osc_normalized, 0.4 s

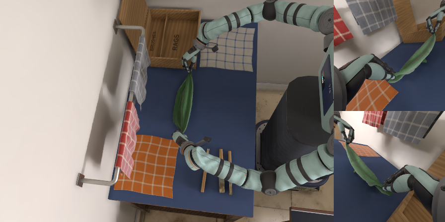R 620 -171 82, -1 46 -89, 89 42 20, 0, tips 14 35 105, 19 42 106, 3 38 105. L 624 151 84, -1 -46 -89, -89 41 -21, 0, tips 12 -37 105, 18 -43 106, 2 -39 106. Base. Camera 519 560 1364, 13 -37 -92, -99 -12 -9

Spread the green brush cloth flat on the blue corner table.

[-0.266, -0.020, -0.152, 0.000, 0.000, 0.000, 1.00, 0.000, 0.000, 0.000, 0.000, 0.000, 0.000, 0.000, 0.000, 0.000, -0.265, -0.004, -0.149, 0.000, 0.000, 0.000, 1.00, 0.000, 0.000, 0.000, 0.000, 0.000, 0.000, 0.000, 0.000, 0.000, 0.000, 0.000, 0.000]
